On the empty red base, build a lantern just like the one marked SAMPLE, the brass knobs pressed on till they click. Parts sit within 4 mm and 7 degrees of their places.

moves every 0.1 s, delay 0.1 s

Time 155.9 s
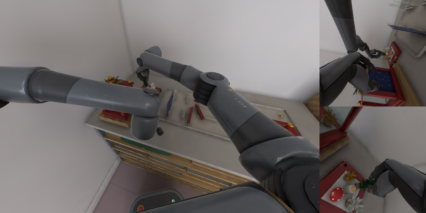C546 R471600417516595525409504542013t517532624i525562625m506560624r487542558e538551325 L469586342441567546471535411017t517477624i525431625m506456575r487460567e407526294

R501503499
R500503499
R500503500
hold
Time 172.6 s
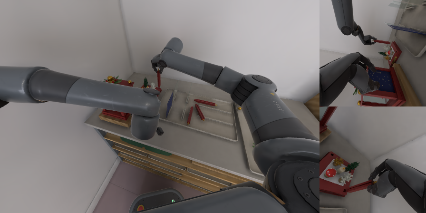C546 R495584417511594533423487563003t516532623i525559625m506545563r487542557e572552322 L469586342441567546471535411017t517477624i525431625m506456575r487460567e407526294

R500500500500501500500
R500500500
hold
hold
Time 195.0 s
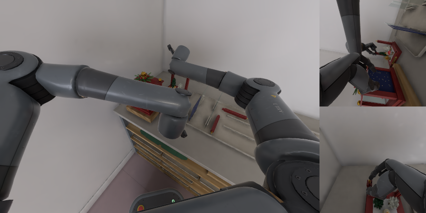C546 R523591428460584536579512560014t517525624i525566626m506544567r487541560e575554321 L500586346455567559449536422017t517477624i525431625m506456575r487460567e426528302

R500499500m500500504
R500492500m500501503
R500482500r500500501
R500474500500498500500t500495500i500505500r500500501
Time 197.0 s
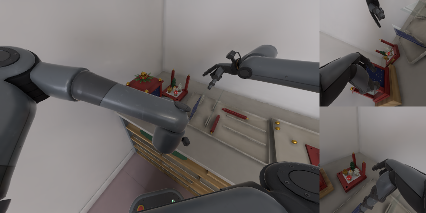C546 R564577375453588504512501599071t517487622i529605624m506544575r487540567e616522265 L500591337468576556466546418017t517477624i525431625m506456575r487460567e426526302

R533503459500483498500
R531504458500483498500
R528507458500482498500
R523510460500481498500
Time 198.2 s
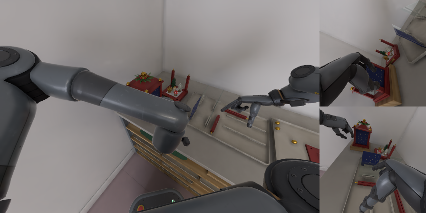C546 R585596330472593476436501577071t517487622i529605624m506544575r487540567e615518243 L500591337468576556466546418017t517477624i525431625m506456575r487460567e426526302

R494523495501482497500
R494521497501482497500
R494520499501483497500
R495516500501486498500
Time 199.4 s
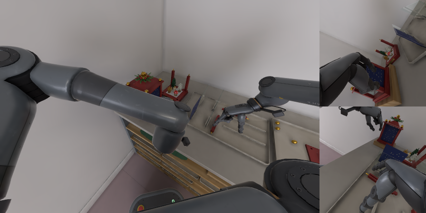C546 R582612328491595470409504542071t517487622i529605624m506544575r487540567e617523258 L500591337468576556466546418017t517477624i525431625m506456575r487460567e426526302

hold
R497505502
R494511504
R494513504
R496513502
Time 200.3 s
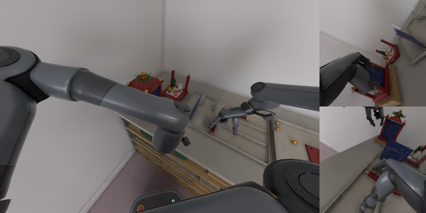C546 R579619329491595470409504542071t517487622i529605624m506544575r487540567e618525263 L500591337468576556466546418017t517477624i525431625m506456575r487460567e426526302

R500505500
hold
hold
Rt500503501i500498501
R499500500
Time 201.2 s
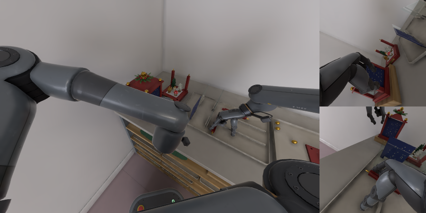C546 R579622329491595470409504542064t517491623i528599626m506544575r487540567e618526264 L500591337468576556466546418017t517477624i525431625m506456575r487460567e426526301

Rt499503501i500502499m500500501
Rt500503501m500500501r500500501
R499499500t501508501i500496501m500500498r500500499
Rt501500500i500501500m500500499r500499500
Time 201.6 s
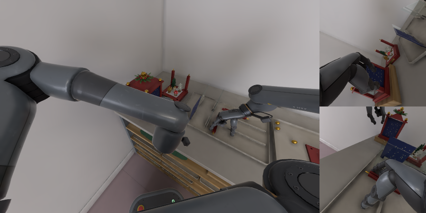C546 R579622329491595470409504542061t516494624i528599625m506544575r487541566e618526264 L500591337468576556466546418017t517477624i525431625m506456575r487460567e426526302

Rt500502501i500496501r500500499
Rt500504501i500493501m500500497r500500497
Rt500509501i500490501
Rt500507501m500500497r500500497
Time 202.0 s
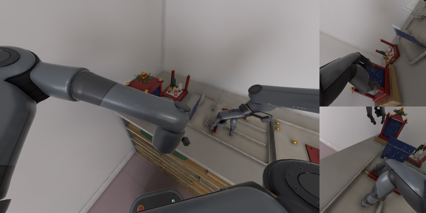C546 R579622329491595470409504542055t517498625i528595626m506544573r487541565e618526264 L500591337468576556466546418017t517477624i525431625m506456575r487460567e426526302

Rm500500497r500500497
Rt500491498i501509498m500500504r500500504
Rt500492498i501507498
Rt500494499i501505499m500500504r500500504
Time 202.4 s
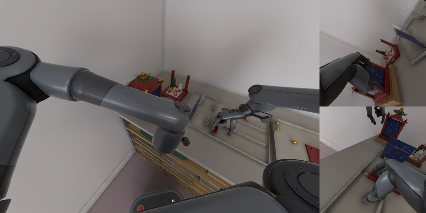C546 R579622329491595470409504542047t517504626i527590627m506544570r487541562e618526264 L500591337468576556466546418017t517477624i525431625m506456575r487460567e426526302

R499500499t500504500i500495500m500500499r500500499
Rt500499500i500499500m500500501r500500501
Rt500503500i500496500m500500499r500499500
Rt499497499i500503499m500500502r500500501
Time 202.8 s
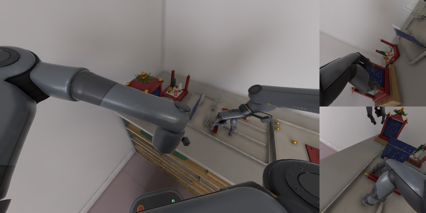C546 R579622329491595470409504542053t517499624i528592625m506544574r487540566e618526264 L500591337468576556466546418017t517477624i525431625m506456575r487460567e426526302

Rt500499499i500500499m500500501
Rt500499500i500499500m500500501
Rt500505501i499493501m500500498r500500499
Rt500504500i500497500m500501500r500500501
R499500499t500502500m500500501
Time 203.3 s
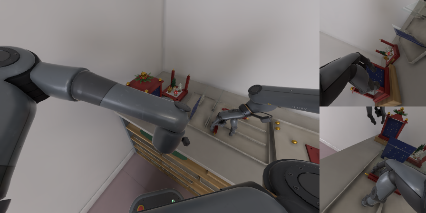C546 R579622329491595470409504542052t517499624i528590625m506544575r487540566e618526264 L500591337468576556466546418017t517477624i525431625m506456575r487460567e426526302

Rt500501499m500500501r500500501
Rt500499500i500499500
Rt500504500i499492500m500500498r500500498
Rt500503500i500498500m500500499r500500499
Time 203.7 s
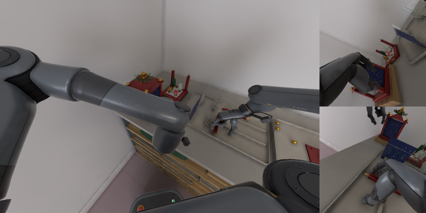C546 R578622329491595470409504542048t517502624i527588625m506544575r487540567e618526264 L500591337468576556466546418017t517477624i525431625m506456575r487460567e426526302

Rm500500501
Rt500498500i500501500m500500501r500500501
Rt500500499i500498500
R499500499t500502499
Rt500503500
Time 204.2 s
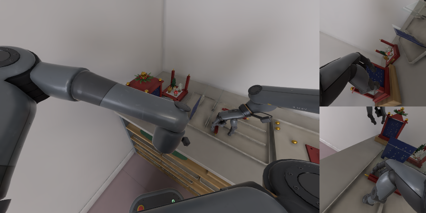C546 R578622329491595470409504542044t517504624i527585625m506544575r487540567e618526264 L500591337468576556466546418017t517477624i525431625m506456575r487460567e426526302

Rt500501500i500498500
Rt500504501i500494500m500500499r500500499
Rt500501500i500498500m500499500r500499500
R499500500t500503500i500499500m500500501r500499500
Rm500500501r500500501
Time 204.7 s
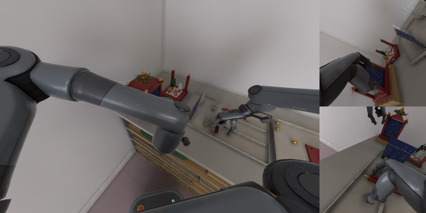C546 R578622328491595470409504542037t517508624i527580625m506544574r487540566e618526264 L500591337468576556466546418017t517477624i525431625m506456575r487460567e426526302

Rt500503500
Rt500501500i500497500m500500499r500501500
Rt500505500i500492500m500500497r500500498
Rt500503500i500498500m500500499r500500499
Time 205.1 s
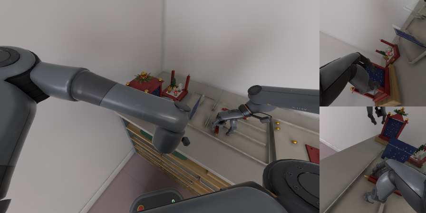C546 R578622328491595470409504542035t517510624i527580625m506544575r487540567e618526264 L500591337468576556466546418017t517477624i525431625m506456575r487460567e426526302

Ri500498500
R499499499t499501500i500503500m500500502r500500501
Rt499501500i500499500m500500501
Ri500498500
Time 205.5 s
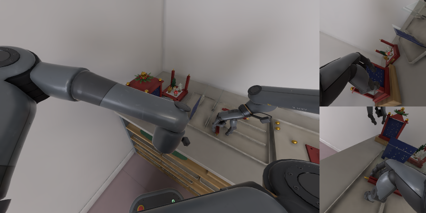C546 R578622328491595470409504542031t517513624i526578625m506544575r487540566e618526264 L500591337468576556466546418017t517477624i525431625m506456575r487460567e426526301

Rt500505499i499493499m500500498r500500499
Rt500501500i500499500m500501500r500501500
Rt501505500i500496500m500500499r500500499
Rt500501500i500500501m500500501r500500501
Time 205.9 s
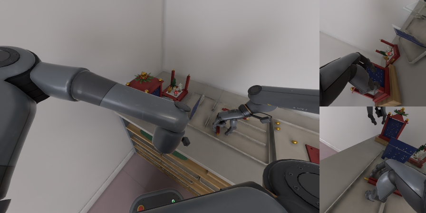C546 R578622328491595470409504542025t517517624i526573625m506544574r487541566e618526264 L500591337468576556466546418017t517477624i525431625m506456575r487460567e426526302

R499500499i500499500
Rt500506499i499495499m500500499r500500499
Rt500501500i500499500m500500501r500499500
Rt500502500i500499500r500500501
Rm500500501r500500501
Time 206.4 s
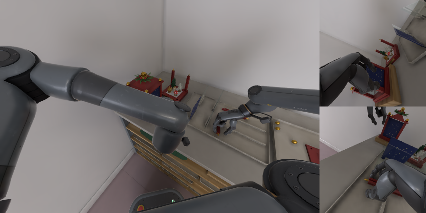C546 R577622328491595470409504542021t517520623i526571625m506544575r487540567e618526264 L500591337468576556466546418017t517477624i525431625m506456575r487460567e426526302

Rt500505500i499495499m500500499r500501499
R499500500t500499500i500501500m500500499r500500499
Rt500503500i500497500
Rt500500501i500502500m500500501r500500501
Rt500502500i500499500
Ri500499500
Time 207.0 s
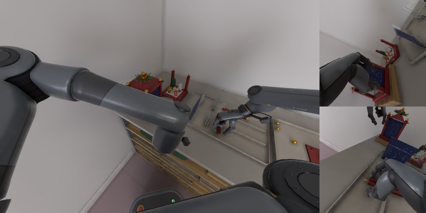C546 R577622328491595470409504542018t517522624i526569624m506544575r487540567e618526264 L500591337468576556466546418017t517477624i525431625m506456575r487460567e426526302

Rt500506499i499494499m500500498r500500498
R500500499t500501500i500501500m500500499r500499500
Rt500504500i500498500r500500499
Rt500499501i500502501m500500501r500500501
Rt500502500i500498500
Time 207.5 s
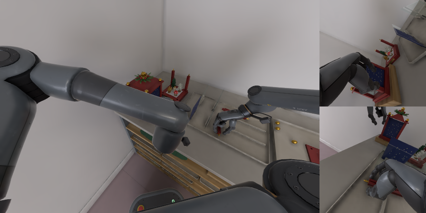C546 R577622328491595470409504542013t517526623i525567624m506544574r487540566e618525264 L500591337468576556466546418017t517477624i525431625m506456575r487460567e426526302

Rt500499500i500501500
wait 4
R499500501500504500500
R500500501500507499500
R500500501500508499500
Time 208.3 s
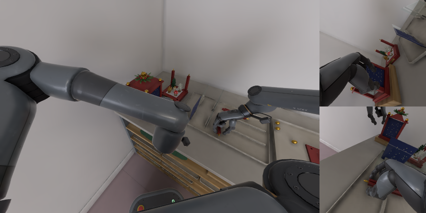C546 R577622328490595470410504544014t517525623i525568625m506544575r487540567e618525263 L500591337468576556466546418017t517477624i525431625m506456575r487460567e426526301

R500500501501507500500
hold
R500500500500501500500
hold
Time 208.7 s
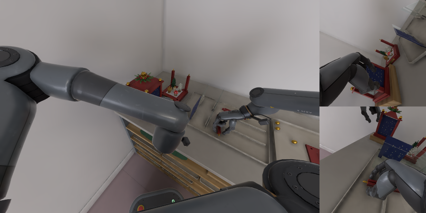C546 R577622328488595472415504552014t517525623i525568625m506544575r487540567e618524261 L500591337468576556466546418017t517477624i525431625m506456575r487460567e426526302

Rt500505500i500496500
hold
hold
Rt500504500i500496500
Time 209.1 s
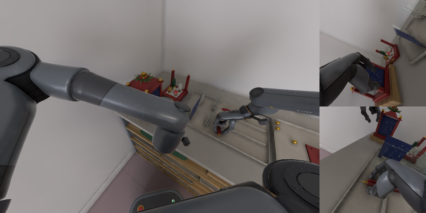C546 R577622328488595472415505552009t517529623i525565625m506544575r487540567e618524261 L500591337468576556466546418017t517477624i525431625m506456575r487460567e426526302

Rt500504500i500496500
Rt500504500i500496500
Rt500504500i500496500
Rt500500499i500499500r500500499
Rm500500499
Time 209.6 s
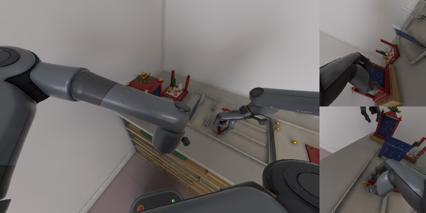C546 R577622328488595472415505552004t517532624i525561625m506544575r487540567e618524261 L500591337468576556466546418017t517477624i525431625m506456575r487460567e426526302

Ri500500499
Rt500501500r500500499
Rm500500499
Ri500499500
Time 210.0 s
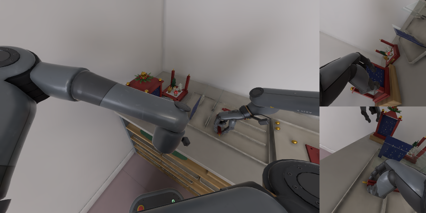C546 R577622328488595472415505552005t517531623i525561625m506544574r487540566e618524261 L500591337468576556466546418017t517477624i525431625m506456575r487460567e426526302

R501493500
R504481501
R506469502
R508461504
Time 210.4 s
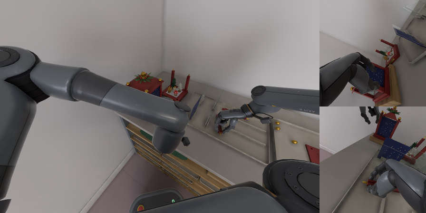C546 R578618329488595472415505552005t517532623i525561625m506544573r487540565e617523259 L500591337468576556466546418017t517477624i525431625m506456575r487460567e426526301

R509458507t501501500e500498485
R511458509
R512458512
R512459514
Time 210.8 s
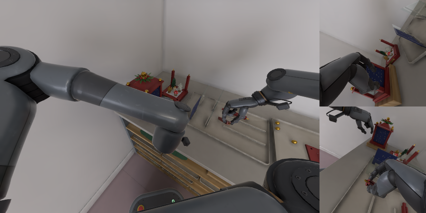C546 R582601331488595472415504552005t517532624i525561625m506544573r487540565e617522253 L500591337468576556466546418017t517477624i525431625m506456575r487460567e426526302

R510458513500500500500
R508457510501501499500
R505453506503502498500
R501449503504502498500
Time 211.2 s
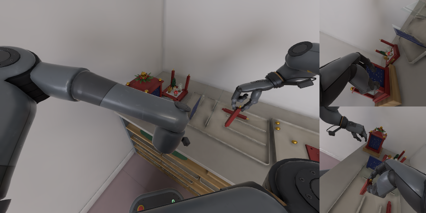C546 R586582337488596473415505553005t517532624i525561625m506544573r487540565e617521252 L500591337468576556466546418017t517477624i525431625m506456575r487460567e426526301

R492450506505503497500
R480456514507504496500
R469467523509504496500
R463480529510504495500
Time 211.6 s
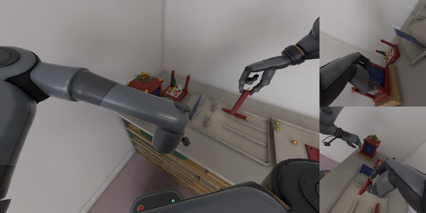C546 R583561341492598482418504557005t517532624i525561625m506544573r487540565e617521251 L500591337468576556466546418017t517477624i525431625m506456575r487460567e426526302

R459489532510504495500 L500500501
R457495533510504495500
R456499534510504495500t500501500
R457501534510504495500
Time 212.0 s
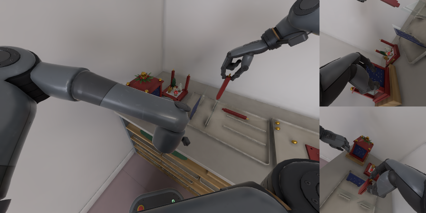C546 R566555354499600496422501562005t517532624i525561625m506544573r487540565e617521261 L500591337468576556466546418017t517477624i525431625m506456575r487460567e426526302

R457501534511503495500
R457502534511503495500
R457501534510504495500
R456501534510504495500e483507542
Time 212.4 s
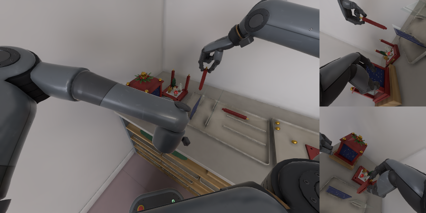C546 R548555370507599511425498566005t517532624i525561625m506544573r487540565e614524277 L500591337468576556466546418017t517477624i525431625m506456575r487460567e426526302

R457502534511503495500
R456502534511503495500
R457502534510504495500
R457502534510504495500
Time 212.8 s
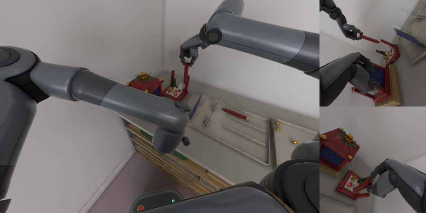C546 R529554385515596524429493570005t517532624i525561625m506544573r487540565e604527296 L500591337468576556466546418017t517477624i525431625m506456575r487460567e426526302

R458506534510504495500
R458510534508503496500
R463520531504503499500e463509527
R471533526499503502500
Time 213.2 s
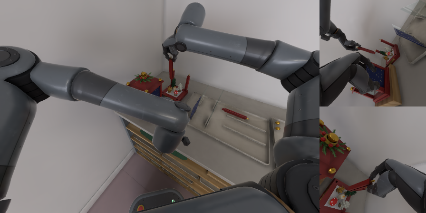C546 R511556400522591535432489573005t517532624i525561625m506544573r487540565e588531312 L500591337468576556466546418017t517477624i525431625m506456575r487460567e426526302

R481544519494502506500
R492551512490501509500
R499542506490500508500
R501520502
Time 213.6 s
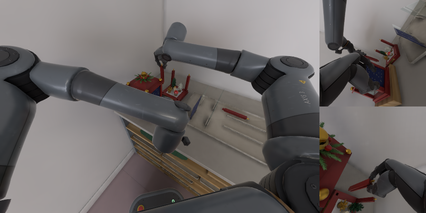C546 R501573408516595526435490576005t517532624i525561625m506544573r487540565e579538319 L500590337468576556466546418017t517477624i525431625m506456575r487460567e426526301

hold
hold
R500500499
hold
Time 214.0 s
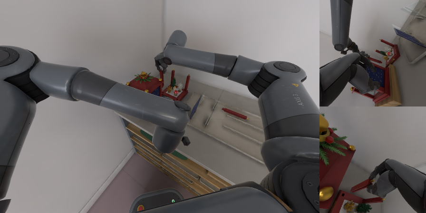C546 R501578408513597522435491576005t517532624i525561625m506544573r487540565e579540320 L500590337468576556466546418017t517477624i525431625m506456575r487460567e426526302

R501501500
R500501500
R500501500
hold
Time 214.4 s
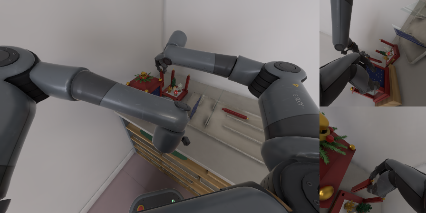C546 R501578408513597522435491576005t517532624i525561625m506544573r487540565e578541319 L500591337468576556466546418017t517477624i525431625m506456575r487460567e426526301

hold
hold
R500509500498500501500t500505499i500495499m500500499r500500499
R500517500496500503500t500509497i499492497m500500497r500500497
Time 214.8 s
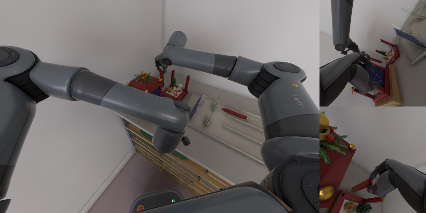C546 R501579408513597522435491576005t517532624i525561625m506544573r487540565e578541319 L500591337468576556466546418017t517477624i525431625m506456575r487460567e426526301

R500514500t500510497i499492497
Ri499492497m500500497r500500497
Rt502508498m500500497r500500497
Rm500500497
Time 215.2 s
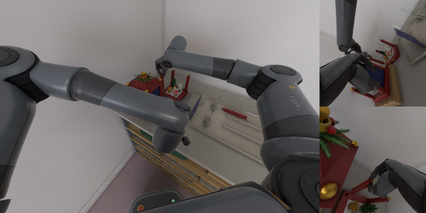C546 R501584408510598519436492576002t515534623i525560624m506544570r487540562e578543319 L500591337468576556466546418017t517477624i525431625m506456575r487460567e426526301

Rt503508498m500500497r500500497
hold
Rm500500497r500501498
hold
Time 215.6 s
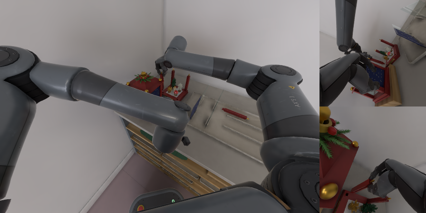C546 R501584408510598519436492576002t516534623i525560624m506544567r487540559e579543319 L500590337468576556466546418017t517477624i525431625m506456575r487460567e426526301

hold
Rm500501498r500501499
hold
R500499500
hold
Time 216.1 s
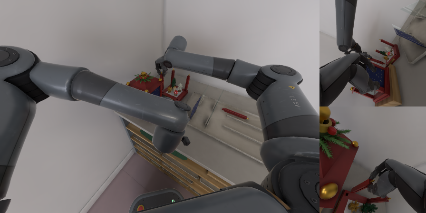C546 R501583408510598519436492576003t516534623i525560624m506545563r487542557e579543320 L500590337468576556466546418017t517477624i525431625m506456575r487460567e426526301

hold
hold
R502500499498503501500
R505500498497505503500
R506500497497506504500
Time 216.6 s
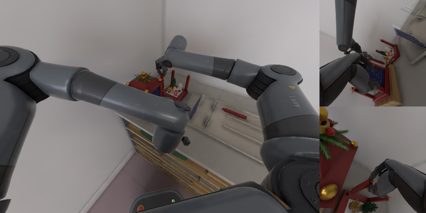C546 R502583408510598517438493578003t516534623i525560624m506545563r487542557e579543320 L500590337468576556466546418017t517477624i525431625m506456575r487460567e426526301

R507501497497506504500e506496497
R505502498497505502500e502497499
R503502499498503501500
Rt503509498r500501499
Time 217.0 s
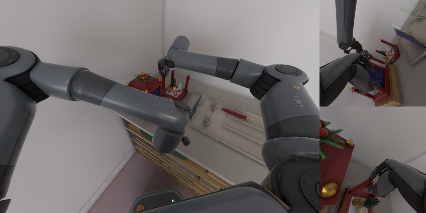C546 R504584407506599512444493583003t516534623i525560624m506545563r487542557e580542319 L500591337468576556466546418017t517477624i525431625m506456575r487460567e426526302

hold
hold
hold
hold
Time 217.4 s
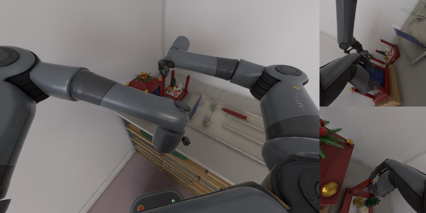C546 R504584407506599512445494583002t516534623i525560624m506545563r486543556e581542319 L500591337468576556466546418017t517477624i525431625m506456575r487460567e426526301

R500502500499499501500
R500504500498499502500
R500504501499499501500
R500501501
